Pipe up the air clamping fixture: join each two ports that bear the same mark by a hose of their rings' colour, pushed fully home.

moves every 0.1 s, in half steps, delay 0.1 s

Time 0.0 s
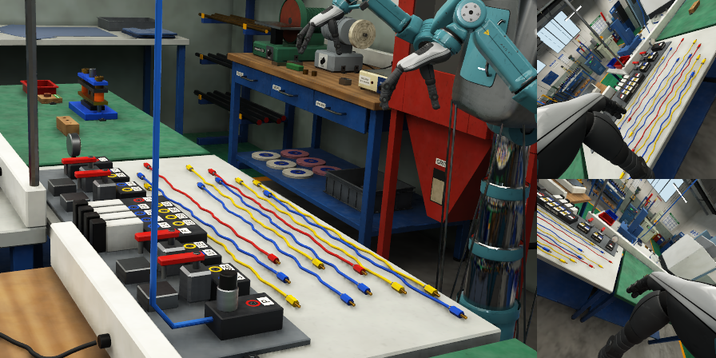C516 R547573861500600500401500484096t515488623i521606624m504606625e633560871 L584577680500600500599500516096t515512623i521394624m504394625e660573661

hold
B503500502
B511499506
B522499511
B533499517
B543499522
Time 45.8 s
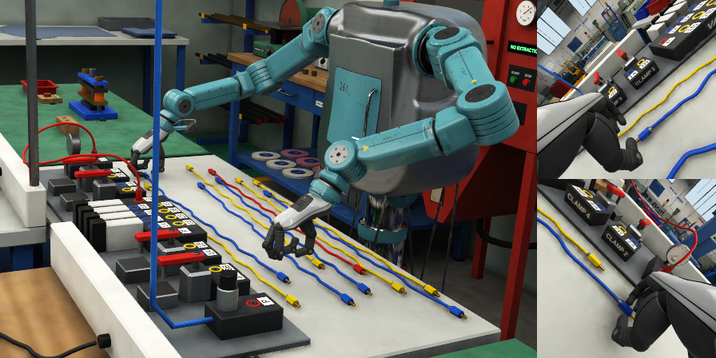C516 R429657784504600502413505451011t517529607i518565608m506543574e506591834 L520646615500600500587500549016t517475607i517431608m506457574e605566607

R521500514
R521500514
R522500512
R522500512
R522500512
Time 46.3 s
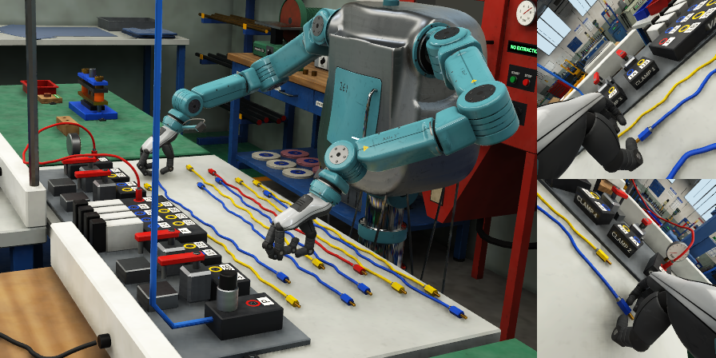C516 R435657787504600502413505451011t517529607i518565608m506543574e510588839 L520646615500600500587500549016t517475606i517431608m506457574e605566607

R515500508
R504500501
R493500496
R484500492
R480500489
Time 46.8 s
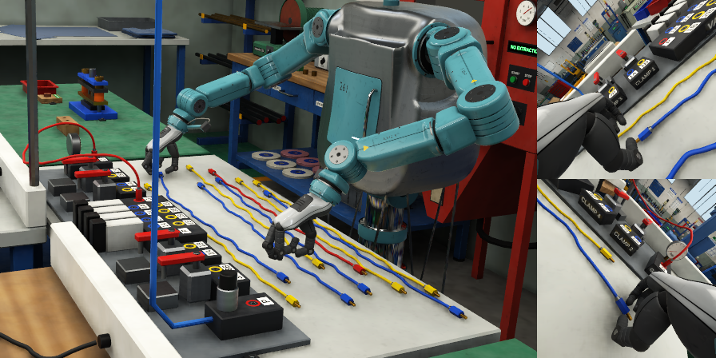C516 R437657789504600502413505451011t517529607i518565608m506543574e512587841 L520646615500600500587500549016t517475606i517431608m506457574e605566607

R481500487
R480500489
R480500489
R480500489
R482500489
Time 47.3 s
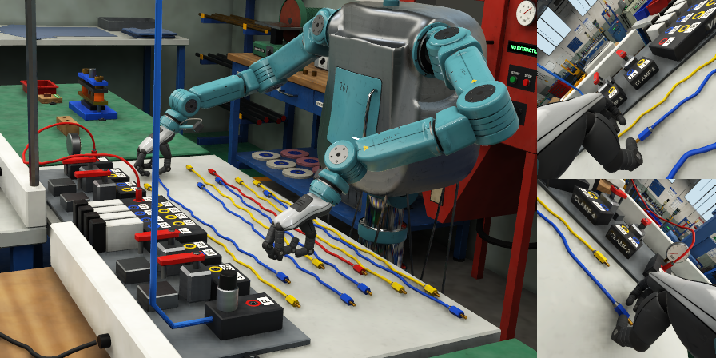C516 R432657786504600502413505451011t517529607i518565608m506543574e508590837 L520646615500600500587500549016t517475606i517431608m506457574e605566607

R489500493
R496498499
R500486508
R502470517497500503500
R499464520
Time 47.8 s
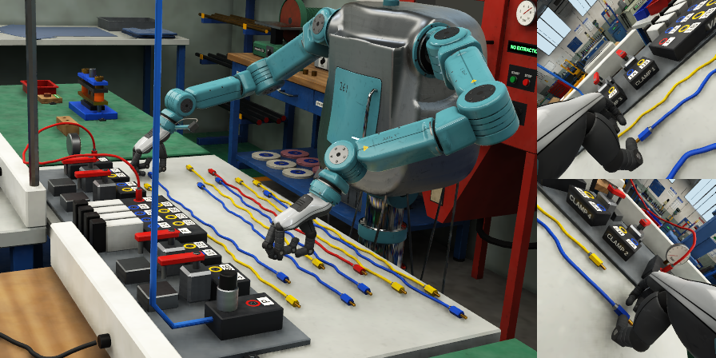C516 R430657784504600502413505451011t517529607i518565608m506543574e507590835 L520646615500600500587500549016t517475606i517431608m506457574e605566607

R495464519497500503500
R490464516499500504500
R490466514499500504500
R494478509
R499492504498500501500
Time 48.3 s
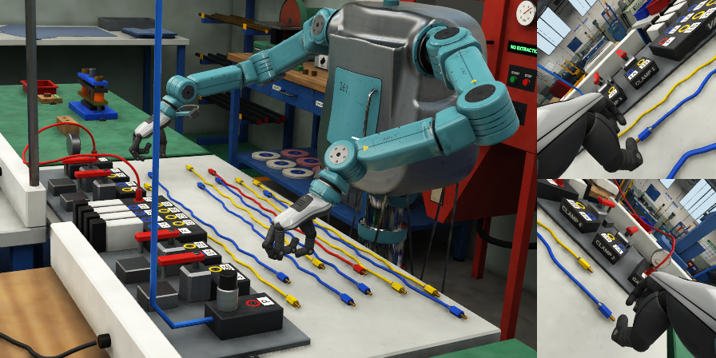C516 R428647789501600500413501451011t517529607i518565608m506543574e508584840 L520646615500600500587500549016t517475606i517431608m506457574e605566607

hold
hold
hold
R507518487503506497500t500498500i500502500 L488524514501500494500t500499500
R515534473506512493500 L479548526504500491500t500495498i501506498m500500499
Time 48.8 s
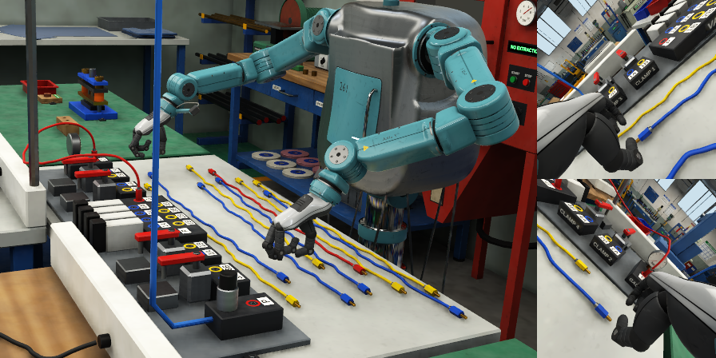C516 R428645790500600499413500451011t517529607i518565608m506543574e508583841 L520646615500600500587500549016t517475607i517431608m506457574e605566607

R517542467504512493500 L482554520504500491500t500499500i500502500m500499500
R513538472503510495500 L492542508501500496500t500496499i500504499m500500499
R510534484502508499500 L500526502t501489496i502509496m500500497
R504528493 L502514500t500501500i500501500m500500501
R500524500500500500500 L507504504t501496499i501505499m500500499
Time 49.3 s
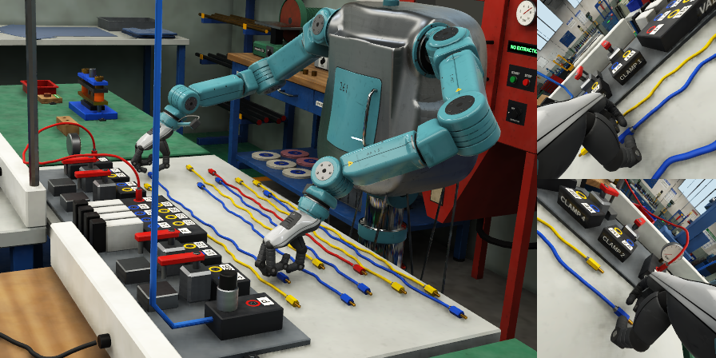C516 R431655784505600502409505459014t518527607i518567608m506543574e508591835 L517657619505600502587494549007t518469605i518437606m506457573e597572608

R500520500 L513502507t500505503i499495503m500500502
R500512500 L511502507
R502508500
Ri499500501 L497500497
Ri499501501 L491502494e490494499
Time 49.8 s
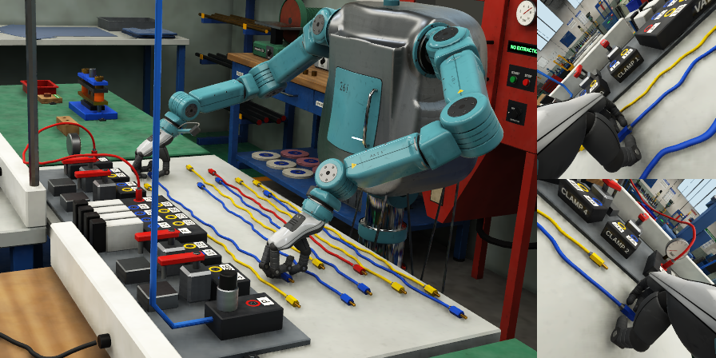C516 R431658783504600502409505459013t518527607i518567607m506543574e508593834 L519657620505600502587495549009t518470606i518436608m506457574e598573608

L491504496
R501506502 L496510499
L500510502
L500510500
Ri499501502
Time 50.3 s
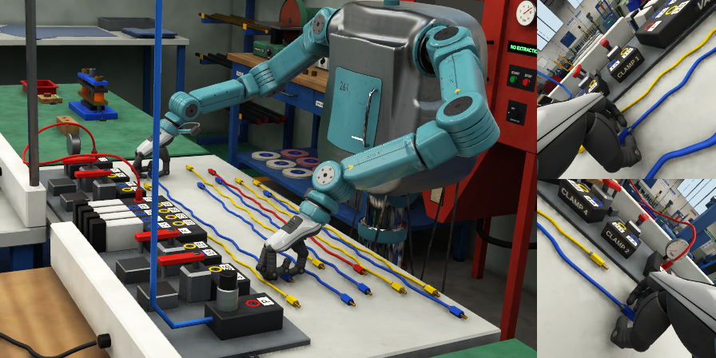C516 R431658783504600502409505459013t518527607i517567607m506543574e508593834 L517658619504600502587495549010t518471607i518435607m506457574e597572609

Li499499501
hold
Ri499502502 Li499498502
hold
Rt500505500i500496501 Lt500495500i500503502
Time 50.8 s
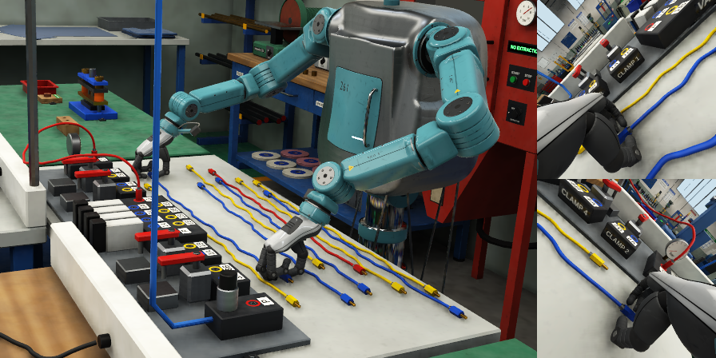C516 R431658783504600502409504459013t518527607i517567608m506543574e508593834 L517659619504600502587496549009t518471607i518436606m506457574e597573609

hold
Ri501495500 Li501504501
Rt500502500i501495500 Lt500497500i501504501
Ri501495500 Lt500500499i500500501
Rt500502500i500496501 Li500501500m500500499
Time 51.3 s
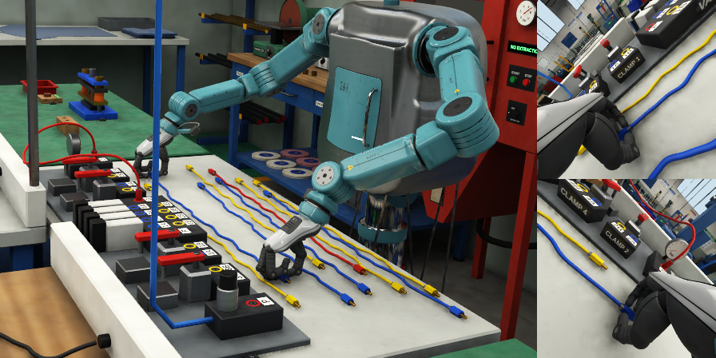C516 R431658783504600502409504459006t518532607i518562607m506543574e508593834 L517658619504600502587496549004t518466607i519439607m506457574e596573609

Rt500503500i499501501 Lt500499498i500502499m500500497
Rt500500499i500499500
Rt500501498i500498499m500500497 Lt500497499i500503500m500500497
Lm500500497
Rt501503498i501497499m500500497 Lm500500497
